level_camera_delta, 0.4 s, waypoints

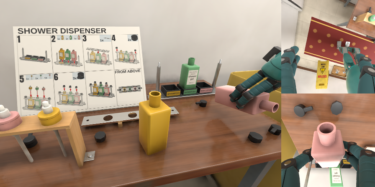R 294 175 310, -13 91 38, -94 1 -33, 46, tips 0 -31 145, 12 31 146, -12 32 146. L -445 -91 -54, 0 100 0, 89 0 45, 126, tips 0 75 145, 12 -74 147, -12 -74 147. Base. Head -27 27. Camera 261, 0 45 89, 100 0 0

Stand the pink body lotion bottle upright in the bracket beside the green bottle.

R515485496483448489485t500527490i500477494m500477494 L500500500
